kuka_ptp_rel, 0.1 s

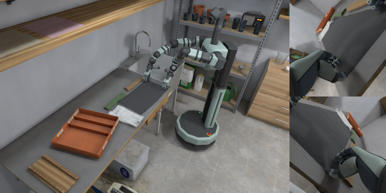R joints 84 12 68 48 28 -17 -93, 650 -42 873, 2 3 -100, 61 79 4, 33, tips 13 17 104, 18 62 105, 3 62 105, -10 63 102. L joints 105 -12 42 93 72 6 59, 485 86 872, 1 3 -100, -68 -73 -3, 33, tips 13 -17 105, 17 -62 106, 3 -62 105, -10 -63 102. Torso joints 783. Base. Camera 845 1694 2039, -8 -78 -62, -100 8 3

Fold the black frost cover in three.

R: PTP_REL {A1 -0.30, A2 -0.19, A3 -0.16, A4 -0.41, A5 -0.28, A6 -0.10, A7 -0.06}
R: GRIP(33.5)
L: PTP_REL {A1 -0.31, A2 -0.13, A3 -0.18, A4 -0.26, A5 -0.10, A6 0.12, A7 0.02}
L: GRIP(33.0)
